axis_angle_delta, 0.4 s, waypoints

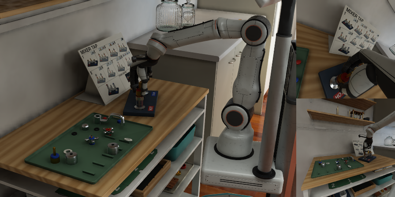R 518 -161 114, -2 0 -100, 67 -74 -1, 38, tips 22 37 177, 34 95 178, 9 96 178, -14 57 93, -31 57 82. Base. Camera 106 1601 857, 19 -90 -40, -98 -21 1

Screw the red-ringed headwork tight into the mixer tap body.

position: 0.1 -0.1 0.1; rotation: 0.01 -0.04 1.00 22.8; gripper: 3.7; thumb: 0.0 0.0 0.0; index: 0.0 0.0 0.0; middle: 0.0 0.0 0.1; ring: 0.0 0.0 0.1; little: 0.1 -0.1 0.2
base: 0.0 -0.1 0.0
